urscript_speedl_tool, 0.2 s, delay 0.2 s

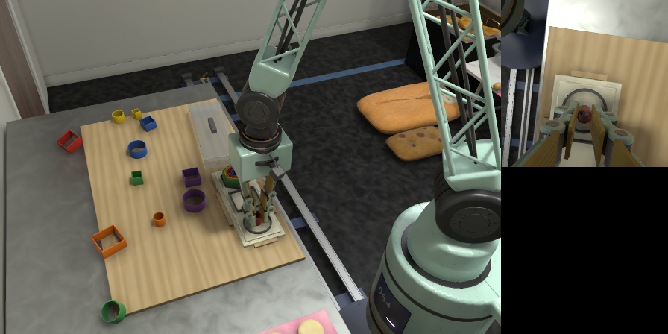R 27 863 754, 0 100 0, -93 0 -36, 19. Base. Camera 925, 1 68 73, 100 -1 0

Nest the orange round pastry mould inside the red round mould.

speedl(in_tool([0.001, -0.001, -0.030, 0.00, 0.00, 0.00]), a=5)
rq_move(211)
set_base([0.000, 0.000, 0.00])
